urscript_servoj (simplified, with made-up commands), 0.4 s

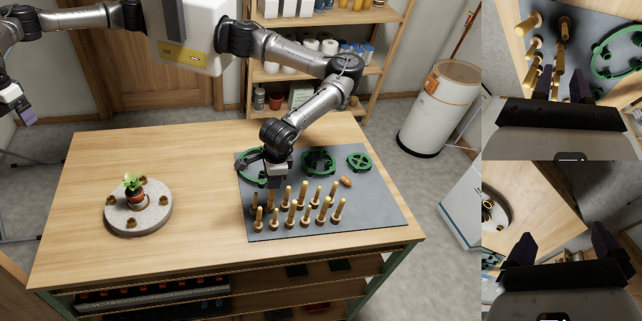R joints 100 36 -90 77 97 -97 42, 619 -234 281, 0 0 -100, 0 -100 0, 94. L joints 102 81 -107 105 90 -85 -36, 439 501 162, 0 1 -100, -86 -51 -1, 33. Torso joints 357. Base. Camera 1030 642 882, -63 -26 -73, -40 92 2
right: servoj([1.7415, 0.6200, -1.5714, 1.3442, 1.6845, -1.6972, 0.7313])
right: rq_move(0)
left: servoj([1.7797, 1.4109, -1.8615, 1.8258, 1.5724, -1.4802, -0.6307])
left: rq_move(167)
set_torso([0.357])
set_base([0.000, 0.000, 0.0000])

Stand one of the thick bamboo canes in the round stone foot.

left: servoj([1.7704, 1.4207, -1.8627, 1.8138, 1.5777, -1.4674, -0.6388])
set_base([0.000, 0.000, 0.0004])
